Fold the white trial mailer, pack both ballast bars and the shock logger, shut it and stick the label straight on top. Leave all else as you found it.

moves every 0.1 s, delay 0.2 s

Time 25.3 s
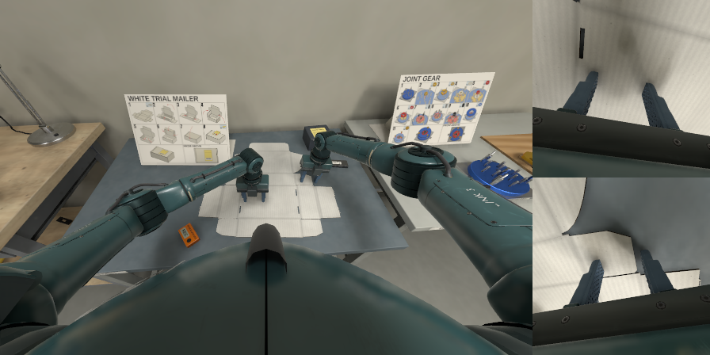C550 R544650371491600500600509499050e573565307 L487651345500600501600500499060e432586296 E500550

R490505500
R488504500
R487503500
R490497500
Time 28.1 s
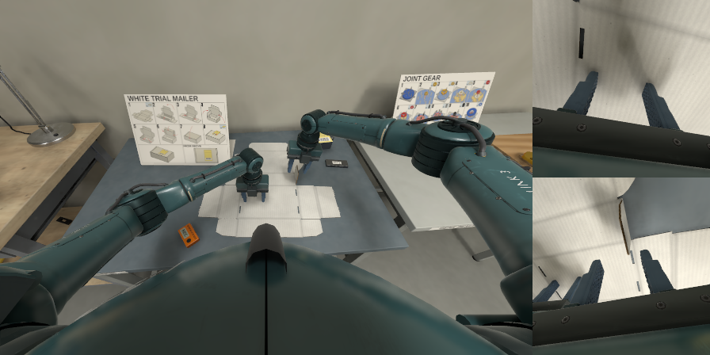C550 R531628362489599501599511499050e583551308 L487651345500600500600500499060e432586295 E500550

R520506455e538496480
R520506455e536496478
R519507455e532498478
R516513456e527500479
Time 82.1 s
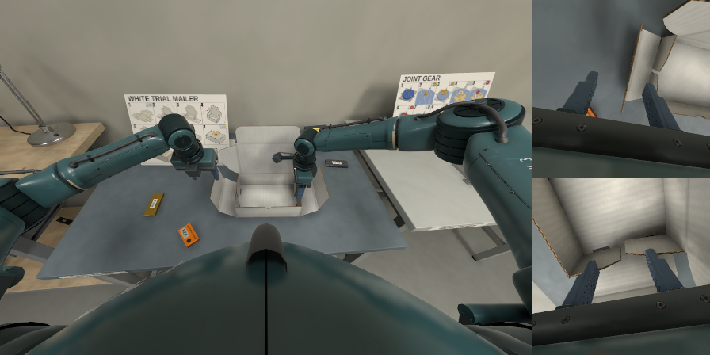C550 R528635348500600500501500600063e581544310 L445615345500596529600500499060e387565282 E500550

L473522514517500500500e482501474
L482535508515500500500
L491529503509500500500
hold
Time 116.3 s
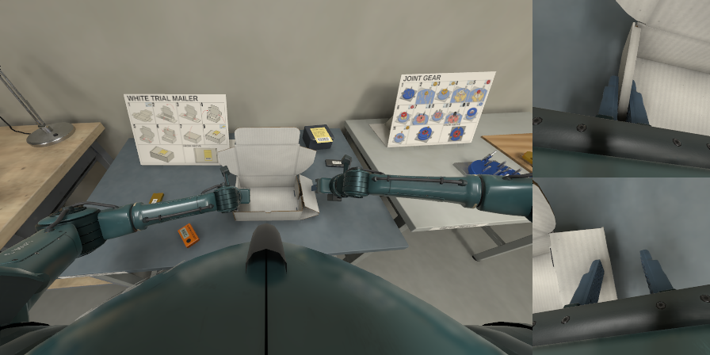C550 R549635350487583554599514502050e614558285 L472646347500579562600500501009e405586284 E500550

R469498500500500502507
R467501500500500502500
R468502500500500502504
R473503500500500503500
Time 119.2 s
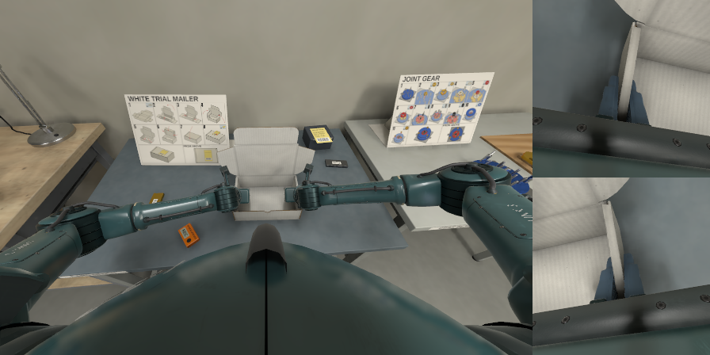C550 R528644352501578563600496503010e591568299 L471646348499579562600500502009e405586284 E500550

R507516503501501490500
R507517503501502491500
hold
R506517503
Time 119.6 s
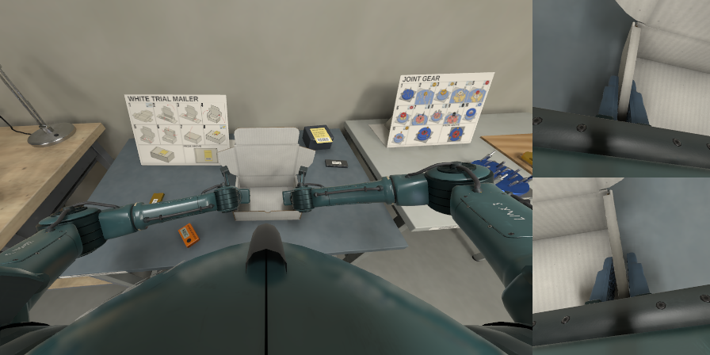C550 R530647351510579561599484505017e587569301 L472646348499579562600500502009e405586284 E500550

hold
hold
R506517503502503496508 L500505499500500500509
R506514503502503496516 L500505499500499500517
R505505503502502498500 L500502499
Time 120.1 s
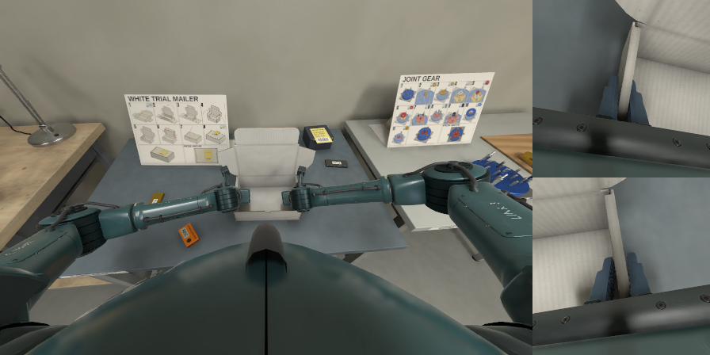C550 R530647351511579560598482505022e587569301 L472646348499579562600499502010e405586284 E500550

R503493504503502502510 L500494502500500501515
R501484504504502505500e509492499 L500488502
R499477503503502507510 L501482500499500500516
R497474499497501508500 L500476498495500499500
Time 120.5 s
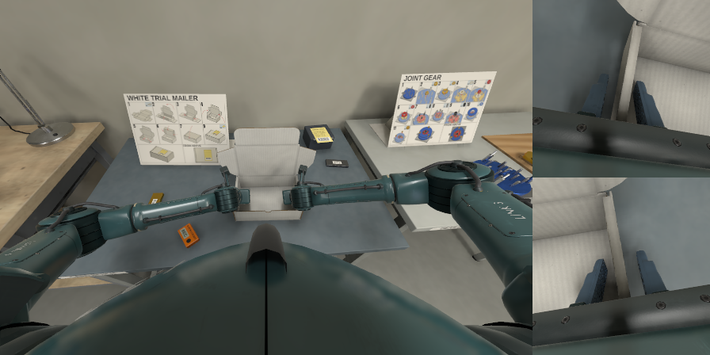C550 R530645350511579560599484503040e588568300 L472645347498579561600500502034e405586283 E500550

R497472496491501509519 L500472495491500499525
R499473491488501507500 L500473491488500500500
R501475487487500504500 L499476487487500500500
R502477485487500502500e508480501 L499477485487500500500
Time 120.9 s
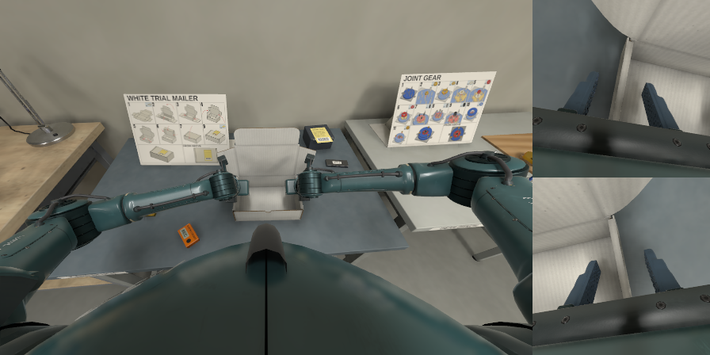C550 R529634349502584554600496502064e594562299 L471635345499584554600499503063e403582285 E500550

R501479486488500501500 L499479484487500500500e498486509
R501487490492500501500 L500486490492500500500
R501495496 L500495496497500500500
hold
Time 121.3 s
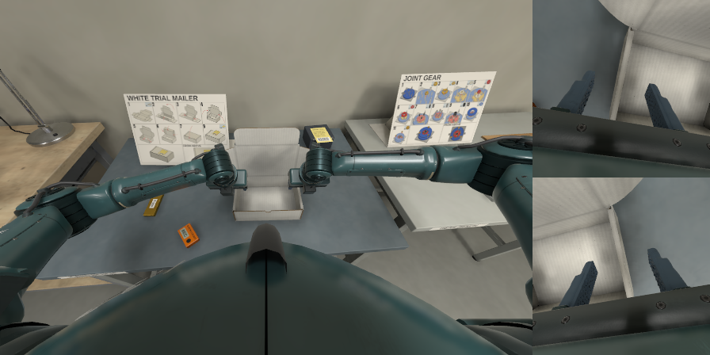C550 R530625344500592539600500502068e598554299 L471625339499592538600500502068e402576289 E500550

hold
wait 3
R500501499
hold
hold
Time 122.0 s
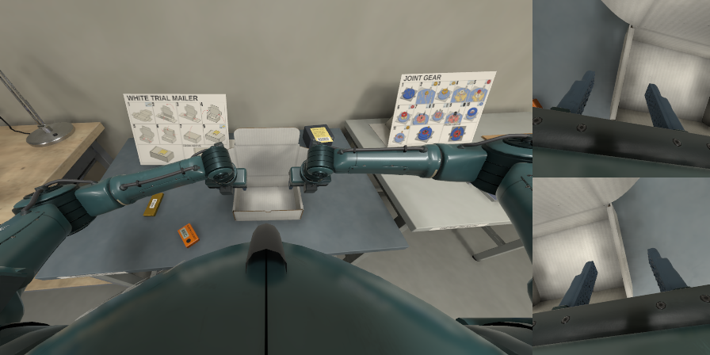C550 R530624343499593537600500502068e598554299 L471625339499593537600500502068e402575289 E500550

R500501500
hold
R506494494498501500500 L495496496498497499505
R518482483495501500500 L485488489496491498500
R529477472492502500500 L475488481494486498500
R535483465491502500500 L469496476493484498500
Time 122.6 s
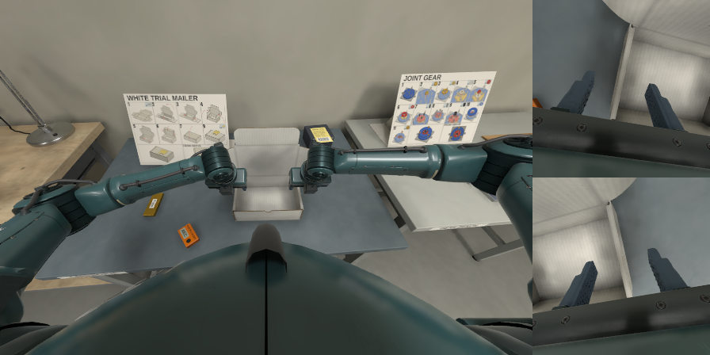C550 R531624342499593536600500502068e599553298 L470624338499593537600500504068e401575289 E500550

R538489463491502500500 L467503474493484498500
R539491462491502500500e533486466 L467505474493484498500
R540491461491502500500 L468505474493485498500
R540492461490502500500 L469505476493485497500
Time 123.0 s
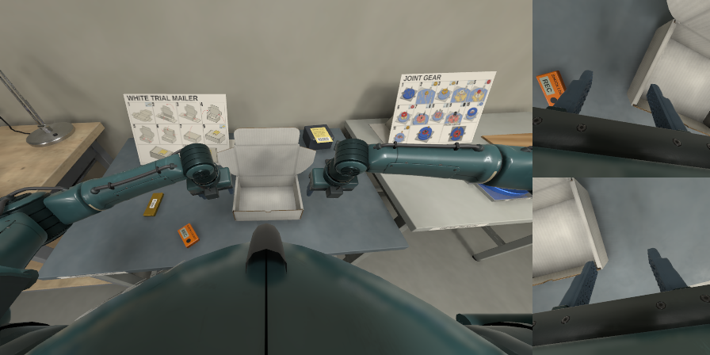C550 R544616329500597526600501499068e613548288 L459621329495596527597497525073e393574282 E500550

R540492461490502500500 L469505475493484497500
R539491462491502500500 L467505474493484498500
R538496463491503500500 L468510475493484498500
R535506465490503499500 L473519478493485498500
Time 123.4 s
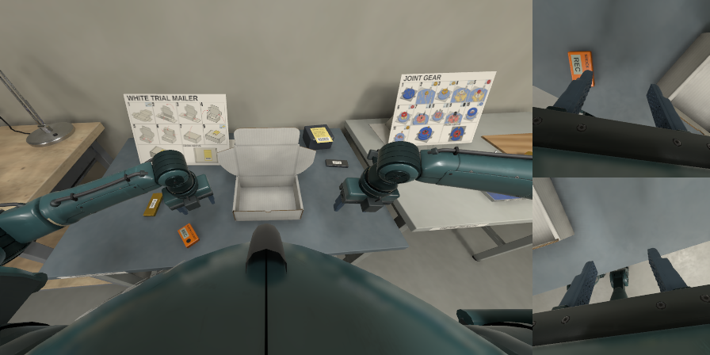C550 R563612311500599511600501496068e628543265 L444624317495599515587497549073e381571269 E500550

R526511473492502499500 L481520484494488498500
R513507487 L491511493
R504502496499500500500
L500500500
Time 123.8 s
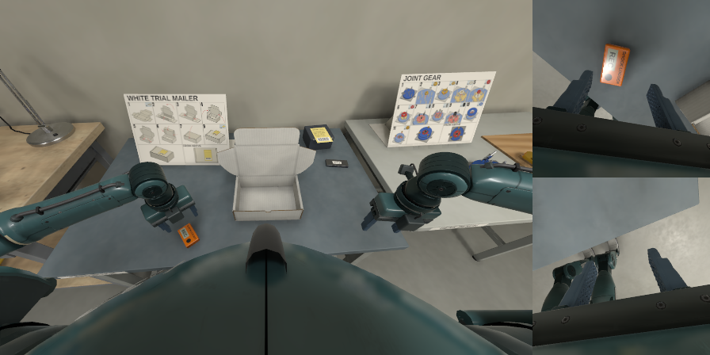C550 R575614299500600501600500492068e632542254 L434630309495600506577500564073e376569262 E500550

hold
L500509498
L499526496500501500500e501504497
L499539495500502500500
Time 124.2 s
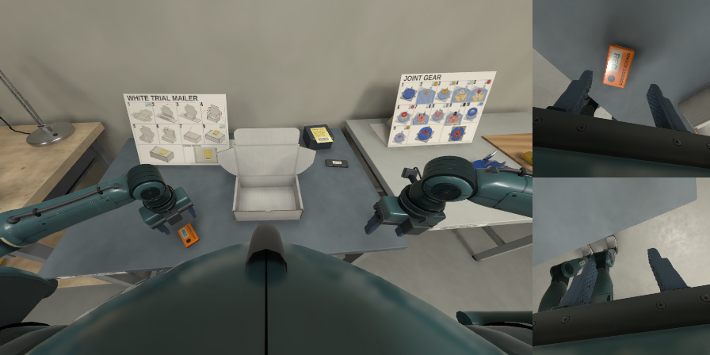C550 R576614298500600500600500493068e632542252 L434631309496600505576500565073e376569261 E500550

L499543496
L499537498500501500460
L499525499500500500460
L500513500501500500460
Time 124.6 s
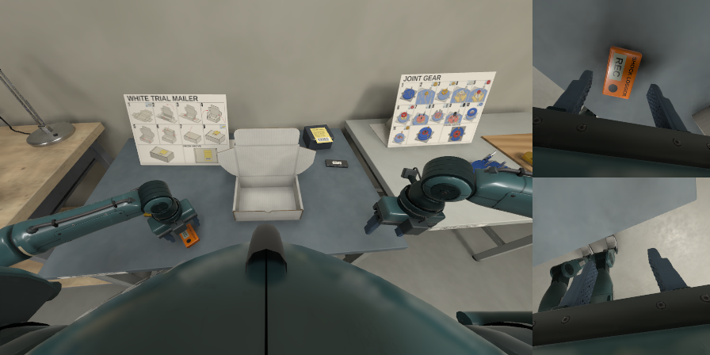C550 R576614298500600500600500492068e632542252 L433644307496600505577500564073e377573260 E500550

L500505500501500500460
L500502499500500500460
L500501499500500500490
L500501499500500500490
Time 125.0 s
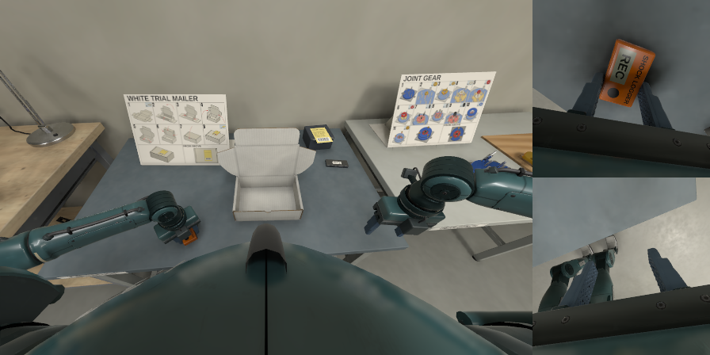C550 R576614298500600500600500492068e632542252 L433651307496600506577500564046e379575259 E500550

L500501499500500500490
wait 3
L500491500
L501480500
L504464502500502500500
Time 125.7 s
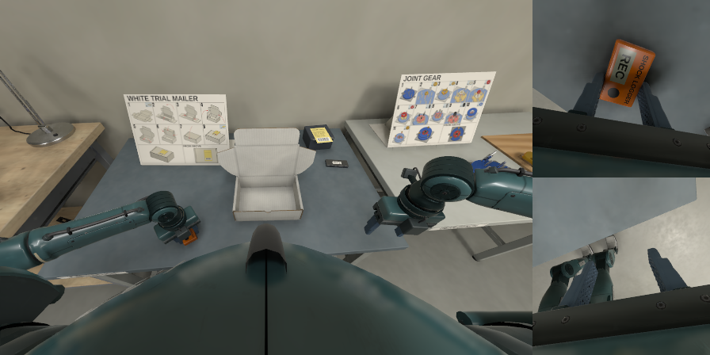C550 R576614298500600500600500493068e632542252 L433651307496600506577500564046e378575259 E500550

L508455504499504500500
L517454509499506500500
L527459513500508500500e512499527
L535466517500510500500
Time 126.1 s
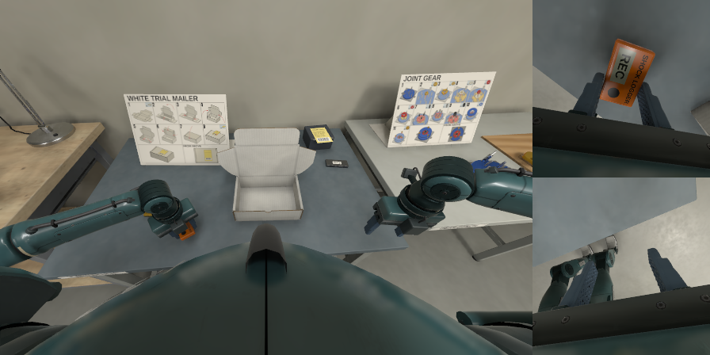C550 R576614298500600500600500493068e632542253 L436636308496600505579500561046e378571263 E500550

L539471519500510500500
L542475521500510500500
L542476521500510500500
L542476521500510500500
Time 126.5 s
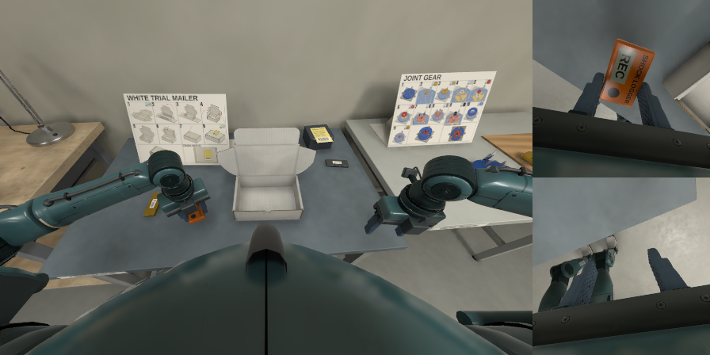C550 R576614298500600500600500493068e632542252 L450622315497600506587500549045e388573278 E500550

L542476520500511500500e534489536
L543479521500511500500e534481536
L543484522500511499500e537484531
L544496522500511499500
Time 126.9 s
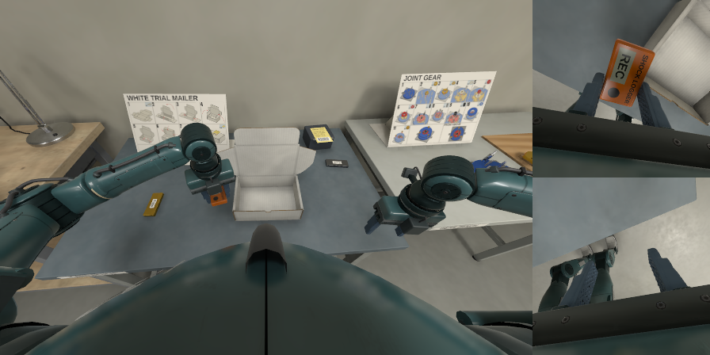C550 R576614298500600500600500493068e632542252 L468612324497600506594500535045e403570293 E500550

L544508522500512499500
L541521521501511500500
L538529519501511500500
L535534517501512500500
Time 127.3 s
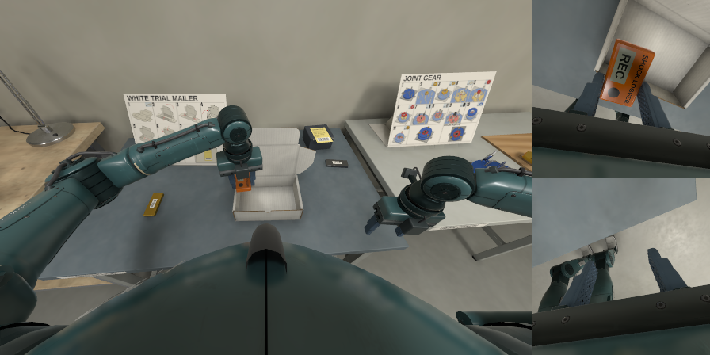C550 R576614298500600500600500492068e632542252 L484611333498600506598500521045e416568301 E500550

L530533516501511499500
L518522510501507499500
L506509504
L500502500
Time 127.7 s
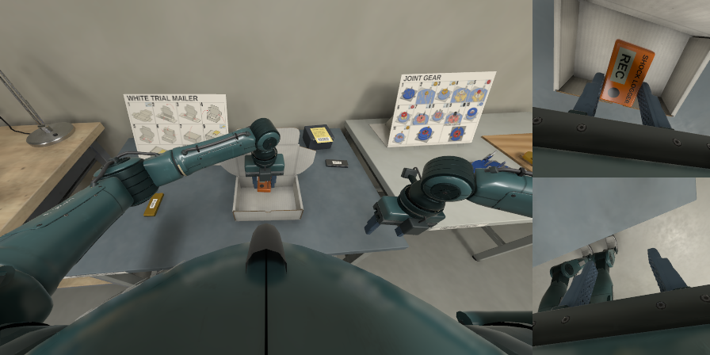C550 R576614298500600500600500492068e632542252 L500625341499600507600500504045e433572303 E500550

hold
hold
hold
L499521502
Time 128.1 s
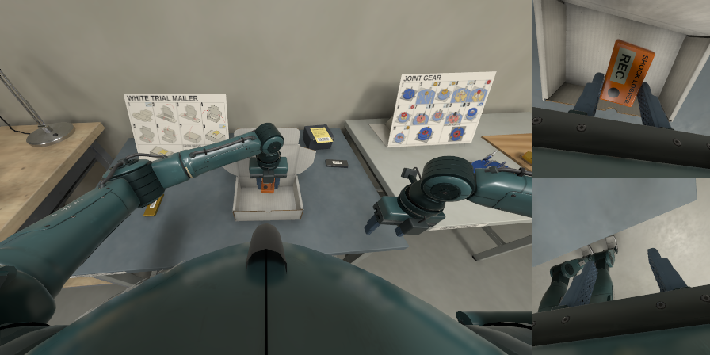C550 R576614298500600500600500493068e632542252 L500626341500600507600500502045e433572303 E500550

L499542503
L499553502e508517492
L500549501500500500500
L500537500
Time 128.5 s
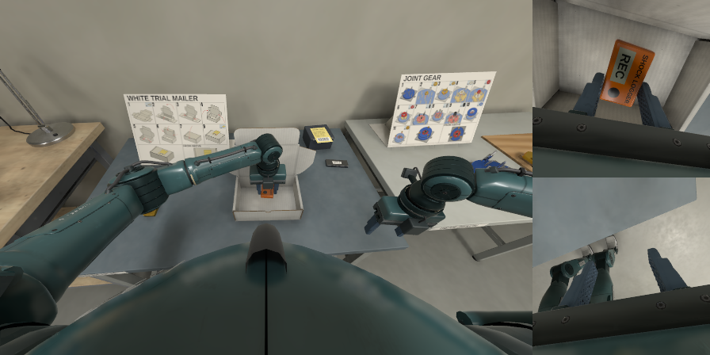C550 R576614298500600500600500492068e632542252 L500640342500600507600500503045e435577301 E500550

L500523500500500500511
L500510500
hold
hold
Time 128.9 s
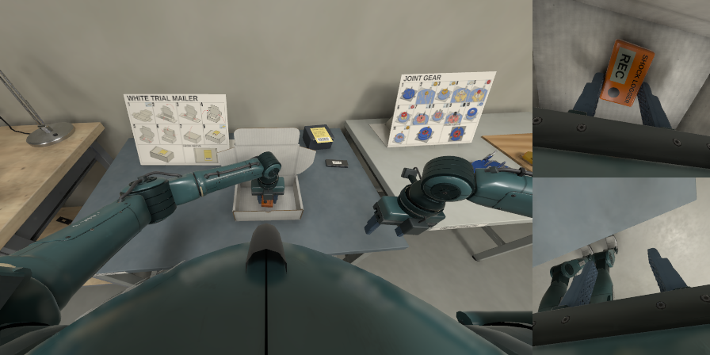C550 R576614298500600500600500492068e632542252 L500651342500600506600500503055e438581299 E500550

hold
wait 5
L500479500
L500458500
L500447500
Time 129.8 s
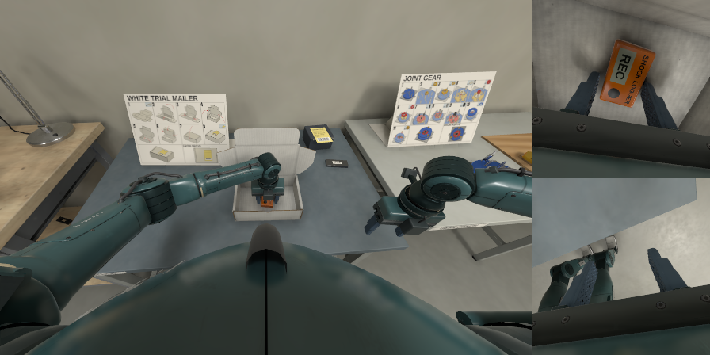C550 R576614298500600500600500492068e632542252 L500651342500600507600500503056e438581299 E500550

L497451500500500500511e489480510
L482461500e477483506
L465473500e465488500
L452486499500499500500e457494493
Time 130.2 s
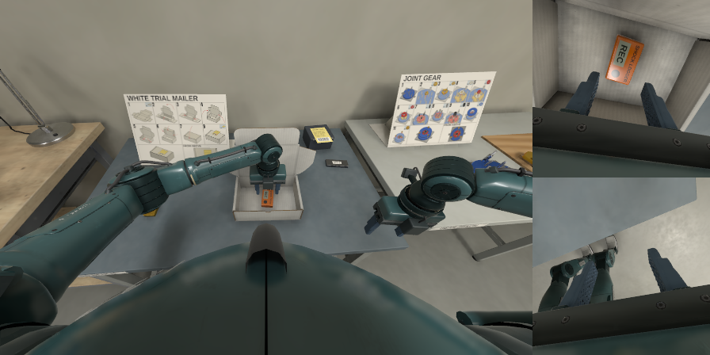C550 R576614298500600500600500493068e632542252 L500632342500600507600500503056e433574302 E500550

L447495499e455496488
L446500499
L446501500
L447501500
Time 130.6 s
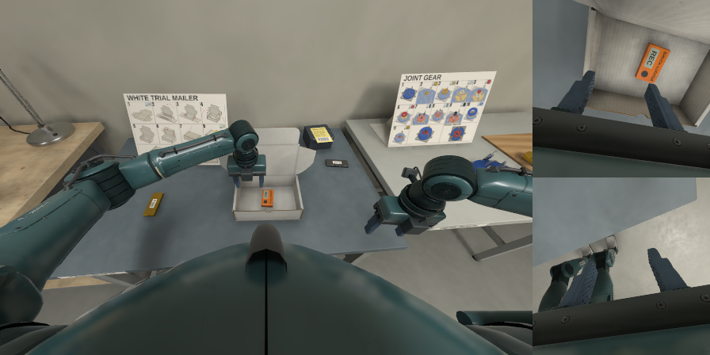C550 R576614298500600500600500493068e632542252 L479624341500600508600500504067e412570298 E500550

L447501500500499500500
L447501499
L446500499
L446500500e469487477
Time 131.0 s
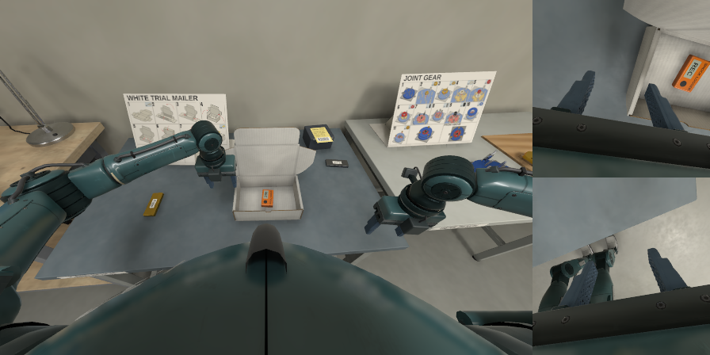C550 R576614298500600500600500492068e632542252 L457625341500600507600500504067e396568289 E500550

L447501499
L447500500500499500500
L447501499
L446500499
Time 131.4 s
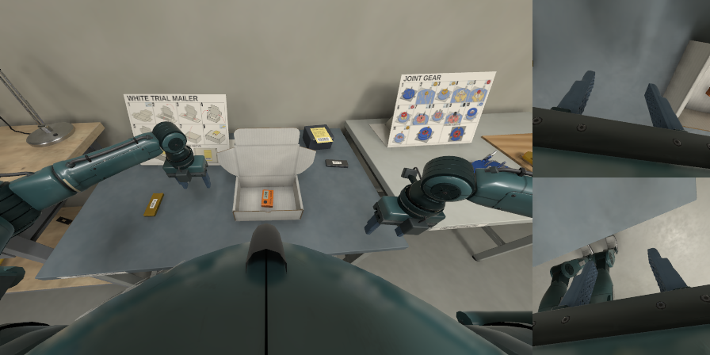C550 R576614298500600500600500492068e632542252 L434625340500600507600500504067e384564278 E500550

L446501499
L446501499
L447503500500499501500
L450510500
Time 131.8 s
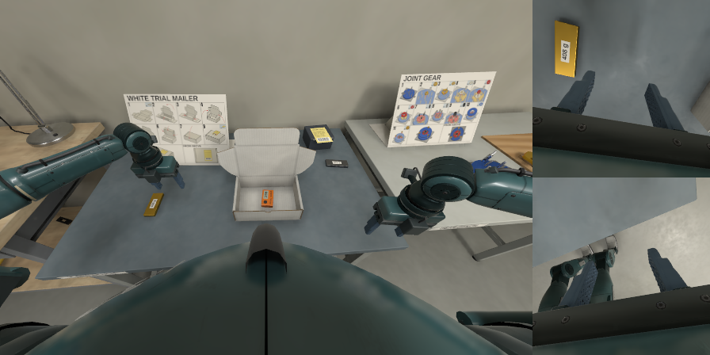C550 R576614298500600500600500492068e632542252 L412625340500600507600499505067e376560269 E500550

L456517499500499500500
L474513499
hold
L500500501
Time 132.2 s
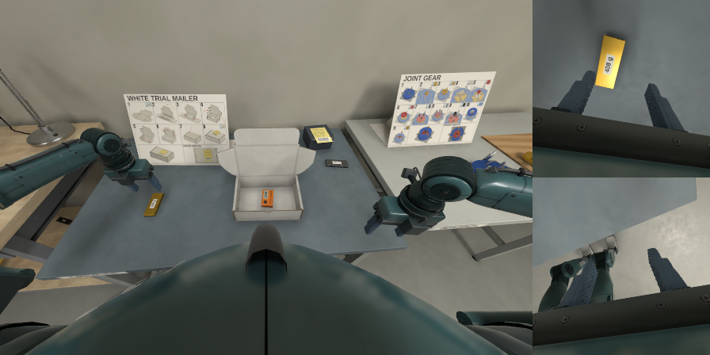C550 R576614298500600500600500493068e632542252 L392630340500600507600500506067e374559264 E500550

hold
L499503500
L498518498500501500500e501502501
L497534496500503500500
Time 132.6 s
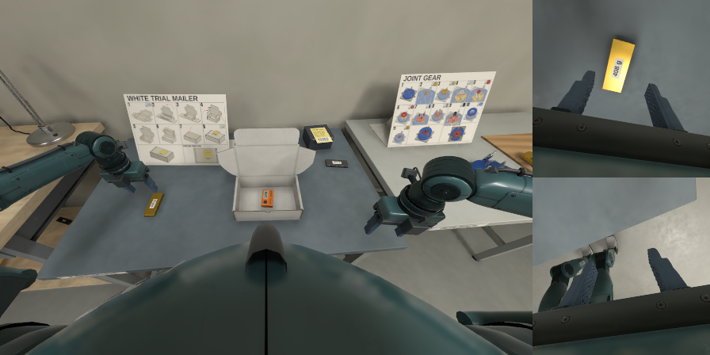C550 R576614298500600500600500492068e632542252 L391630340500600507600500506067e374559264 E500550

L498542496
L498542497500501500460
L499532499500501501460
L500520500500500501460
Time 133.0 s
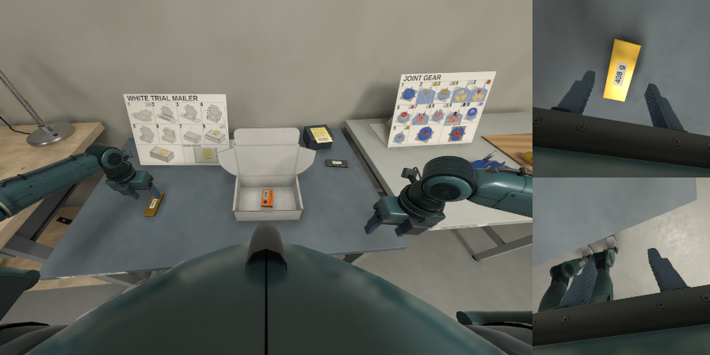C550 R576614298500600500600500493068e632542252 L390642338500600507600500504067e375562265 E500550

L500509500500500500460
L500503500500500500460
L500500500500500500490
L500500500500500500490
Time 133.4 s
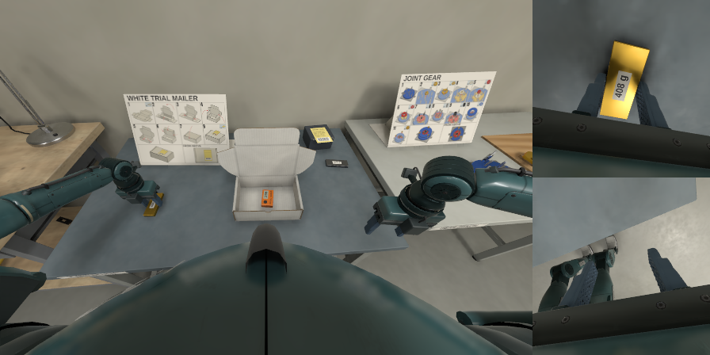C550 R576614298500600500600500493068e632542252 L390652338500600506600500503040e377567267 E500550

L500500500501500500490
hold
hold
L500500500500500500500
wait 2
L500491500
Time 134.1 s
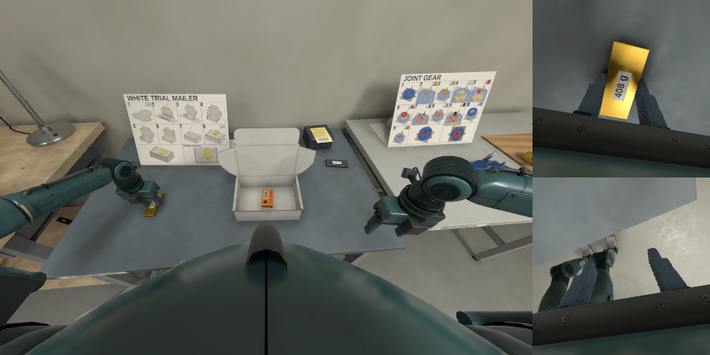C550 R576614298500600500600500492068e632542252 L390652338500600506600500503039e377566267 E500550

L501479500
R500500500 L505462501
L512451500
L525451501
L536458501
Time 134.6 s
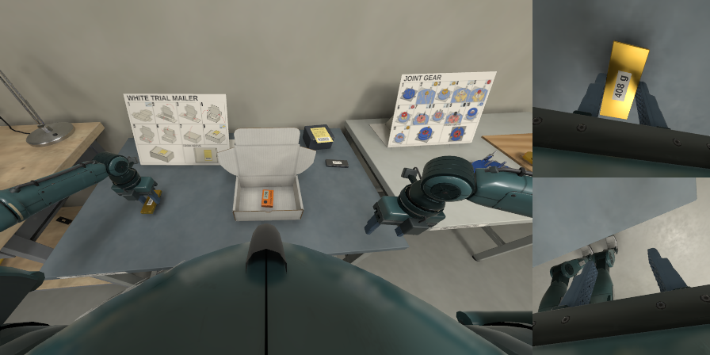C550 R576614298500600500600500493068e632542252 L392641338500600507600500503039e375561264 E500550

L545468501e504494512
L549474502e508498517
L552478501e511502519
L552479501e513502521
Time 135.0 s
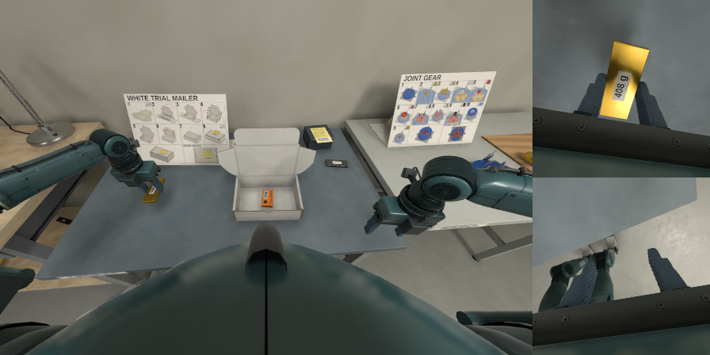C550 R576614298500600500600500492068e632542252 L407625338499600507600500503039e376559269 E500550

L551478501
L551477501
L551477501
L552479501
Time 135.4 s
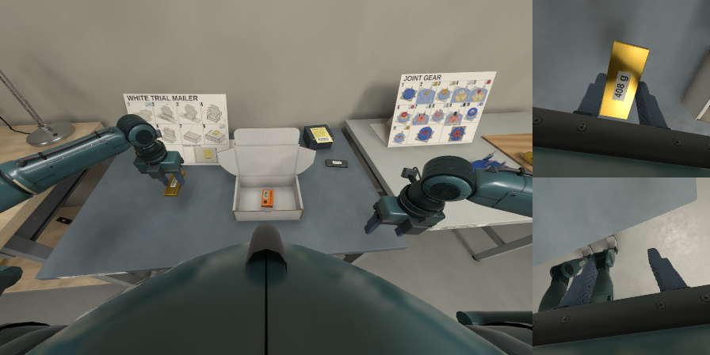C550 R576614298500600500600500492068e632542252 L426618339499600507600500503039e380560276 E500550

L553484501
L553491501
L553502501
L552512502
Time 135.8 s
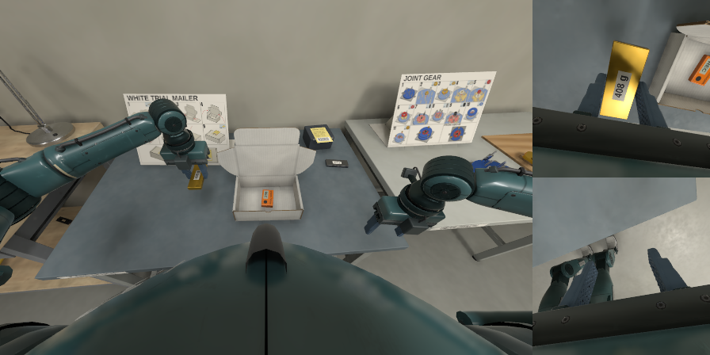C550 R576614298500600500600500492068e632542252 L448610340499600507600500503039e390561287 E500550

L550521502e537511519
L547527502e536512515
R500500500 L545530502e537514511
L540530501e535515507
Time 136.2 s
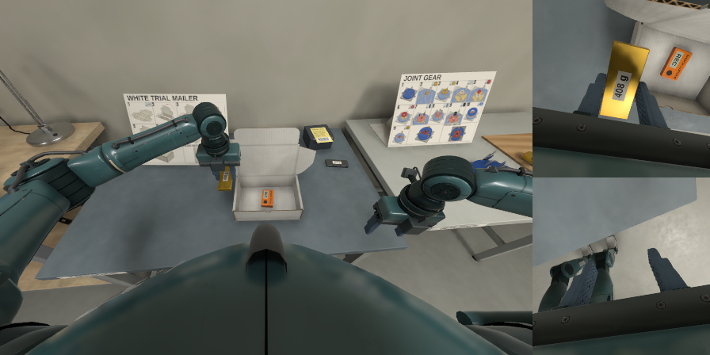C550 R576614298500600500600500492068e632542252 L472616341499600507600500503039e410567299 E500550

L525519501e522509504
L509507500
hold
hold
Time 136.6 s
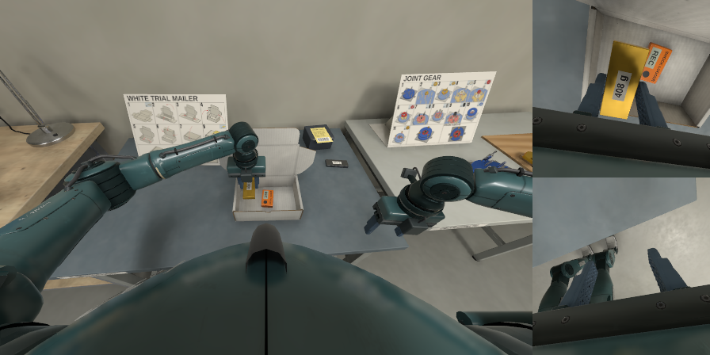C550 R576614298500600500600500492068e632542252 L485626341499600507600500503039e419571301 E500550

L499519500
L500540499
L499552498
L499548500500501500500
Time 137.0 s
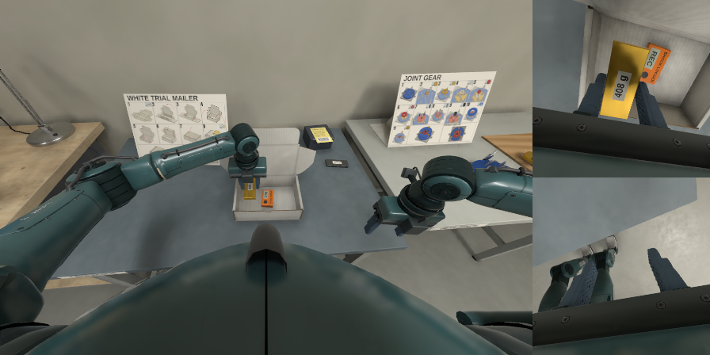C550 R576614298500600500600500493068e632542253 L485628341500600507600500503039e420572300 E500550

L499536500
L500523499500500500512
L500510500
hold
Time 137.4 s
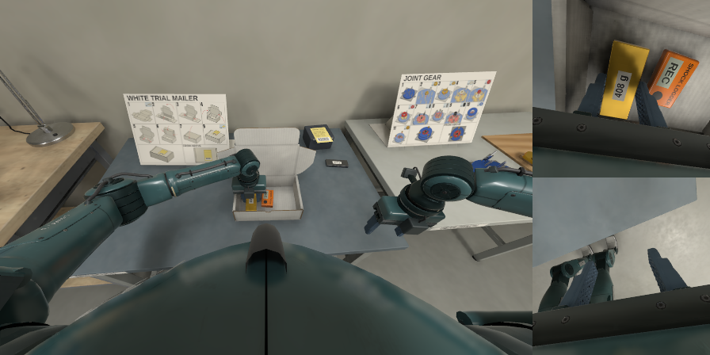C550 R576614298500600500600500492068e632542252 L485648341500600506600500502039e423580297 E500550

hold
hold
hold
L500479500e494490505
L500458500e490482509
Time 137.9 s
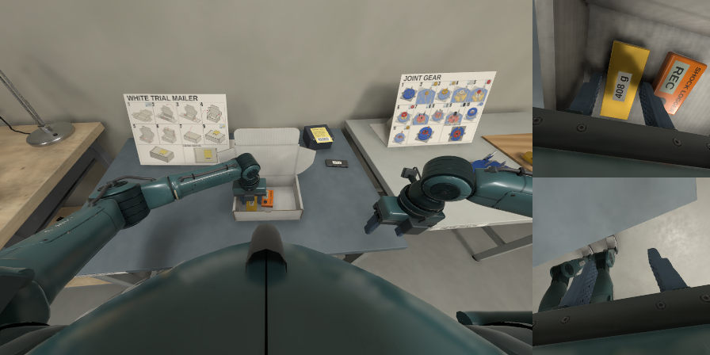C550 R576614298500600500600500492068e632542252 L485651341500600507600500503051e424581296 E500550

L500447500e490479509
L498450498e491481507
L486457495e482483503
L473466491499499500500e471486496
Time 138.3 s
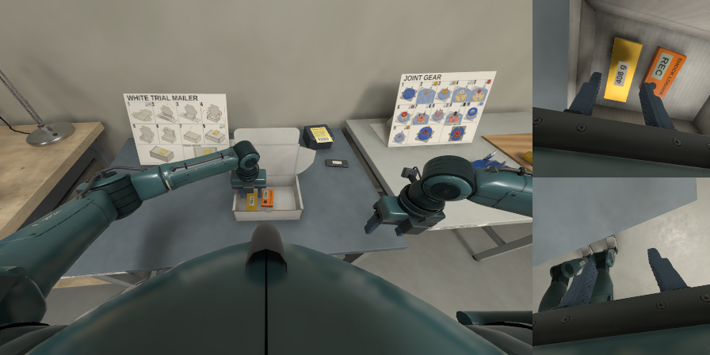C550 R576614298500600500600500493068e632542252 L485637341500600507600500503051e420575299 E500550

L461477487498498500500e463489489
L455484485
L453490484498499500500
L453490484498499500500
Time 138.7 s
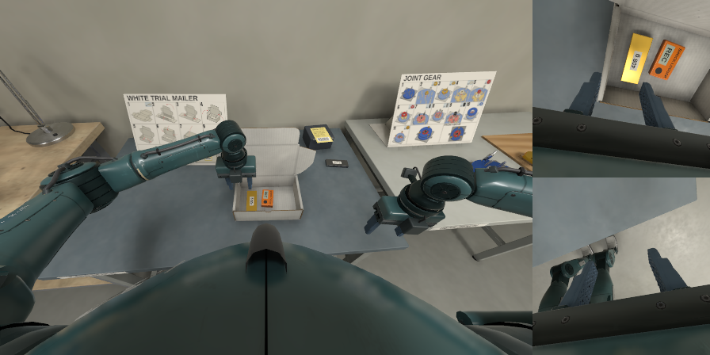C550 R576614298500600500600500493068e632542253 L473621337500600506600500504051e405568295 E500550

L453490484498498500500
L453489484498498500500
L453489484
L454489484498499500500
